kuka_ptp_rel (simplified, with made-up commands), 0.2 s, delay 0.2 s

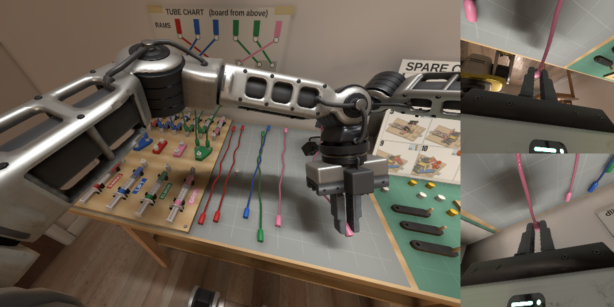R joints 107 35 -119 84 -101 41 -117, 637 -173 77, 61 16 -78, 0 98 20, 11. L joints 97 -5 -100 79 -47 71 88, 298 -159 77, -49 -28 -82, 28 -95 15, 12. Torso joints 300. Base. Head 13 43. Camera 121 18 379, 71 16 -68, 22 -98 0

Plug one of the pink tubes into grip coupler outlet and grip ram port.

R: PTP_REL {A1 1.95, A2 -1.38, A3 1.89, A4 -1.89, A5 8.32, A6 2.38, A7 5.30}
R: GRIP(0.0)
L: PTP_REL {A1 3.71, A2 10.14, A3 1.63, A4 10.03, A5 -3.79, A6 -1.74, A7 -3.72}
L: GRIP(0.0)
SET_torso({t1 -0.8})
